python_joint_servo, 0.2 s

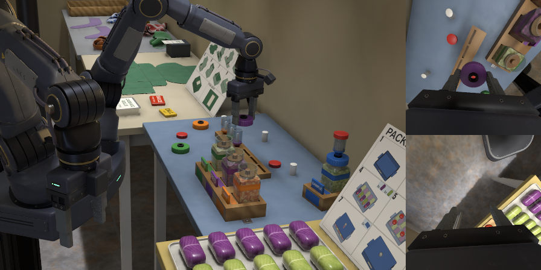R joints 37 7 2 86 -17 76 -19, 353 -502 237, 0 0 -100, 24 97 0, 76. L joints -37 41 -67 90 21 64 116, 486 301 160, 0 0 -100, -58 -82 -1, 58. Torso joints 501. Base. Camera 727 -1217 742, -22 90 -39, 97 25 3
right.servo_j([0.637, 0.129, 0.030, 1.499, -0.299, 1.318, -0.323])
right.gripper.move(0.076)
left.servo_j([-0.645, 0.716, -1.172, 1.567, 0.359, 1.122, 2.021])
left.gripper.move(0.058)
torso.move(0.501)
base.move(0.000, 0.000, 0.000)

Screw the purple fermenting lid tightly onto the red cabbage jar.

right.servo_j([0.638, 0.129, 0.030, 1.498, -0.298, 1.319, -0.324])
left.servo_j([-0.788, 0.789, -1.239, 1.572, 0.432, 1.165, 2.357])
left.gripper.move(0.047)
base.move(0.000, 0.000, -0.001)
